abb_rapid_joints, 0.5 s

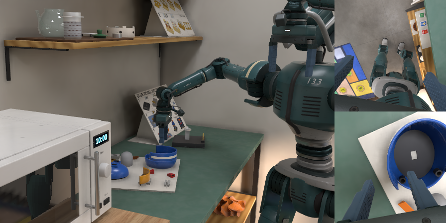R joints 73 111 -95 99 -87 69 -142, 228 -607 115, 0 0 -100, 77 63 -1, 52. L joints 153 30 -111 97 -36 99 -119, 333 118 508, 0 0 -100, 0 -100 0, 110. Torso joints 492. Base. Camera 1262 796 619, -59 -78 -21, -80 60 2
T_ROB_R: MoveAbsJ [72.8,111.1,-94.8,99.3,-87.4,68.6,-141.9], vmax, fine, tool0;
T_ROB_R: g_MoveTo 51.9;
T_ROB_L: MoveAbsJ [153.3,30.3,-110.8,97.2,-36.0,99.3,-118.8], vmax, fine, tool0;
T_ROB_L: g_MoveTo 110.0;
Set_torso [491.6];
Set_base [0.0,0.0,0.0];

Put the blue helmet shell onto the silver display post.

T_ROB_R: MoveAbsJ [71.2,109.2,-98.7,98.1,-87.6,63.1,-141.5], vmax, fine, tool0;
T_ROB_R: g_MoveTo 25.8;
